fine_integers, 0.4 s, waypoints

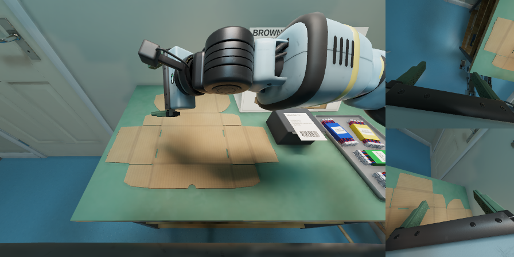R 521 97 193, 48 71 -51, 70 4 71, 110. L 364 449 224, 0 0 -100, 0 -100 0, 110. Base. Head 0 50. Camera 226 0 388, 65 0 -76, 0 -100 0
52107,9743,19318,-15293,-22644,-15483,11000,36393,44940,22370,-31416,-13,-20,11000,0,0,0,15,8676

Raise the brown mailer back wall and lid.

47116,3735,14318,-19537,-22634,-9300,11000,36408,44933,22379,-31413,-9,-26,11000,6,20,-1,22,8677
